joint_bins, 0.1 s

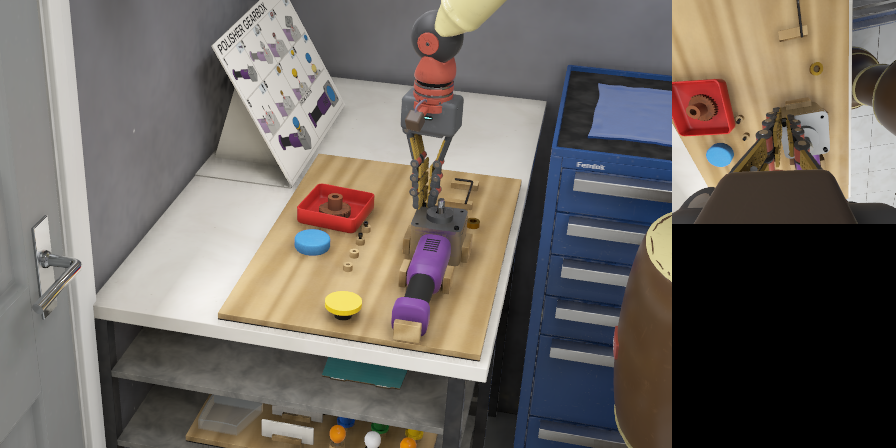R joints 15 10 32 98 0 39 86, 533 -128 95, 0 0 -100, -98 19 0, 7. Torso joints 258. Base. Camera 385 1549 943, 15 -87 -48, -98 -19 2

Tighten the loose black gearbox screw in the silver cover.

128 127 128 129 128 128 171 0 128 128 128 128
